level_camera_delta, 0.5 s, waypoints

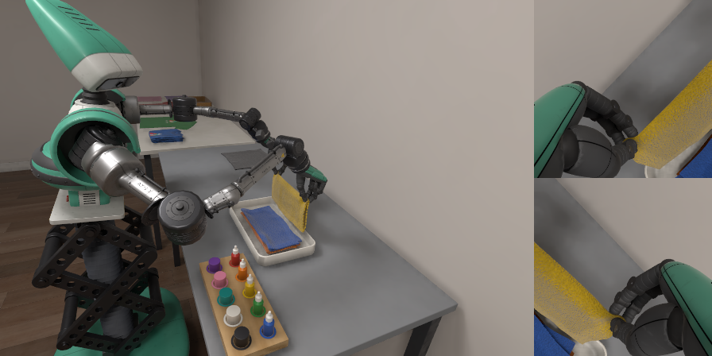R 147 452 820, -1 100 -1, 82 1 58, 0, tips 16 44 122, 24 59 125, 6 57 124, -10 43 56, -22 42 51. L 60 450 1018, 0 100 0, -98 0 -19, 0, tips 18 -43 122, 24 -57 126, 7 -54 125, -10 -43 56, -22 -41 51. Base. Camera 1446, 2 43 90, 100 -5 0

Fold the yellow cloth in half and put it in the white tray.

R492526490500500498500t502520491i497485494m500489495r500500500l501500501 L492526490500500498500t500479490i497514494m498510494r500500500l501500501 B500500500
